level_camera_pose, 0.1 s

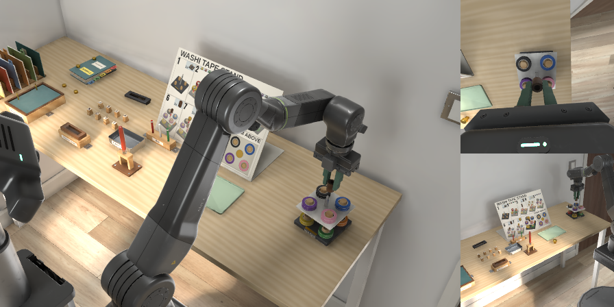R 280 961 984, -1 100 0, 73 0 -68, 21. Base. Camera 1126, 1 66 75, 100 -1 0
R570740496499600500573500432021 B500500500

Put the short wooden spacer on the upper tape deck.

R570742496500600500573500432015
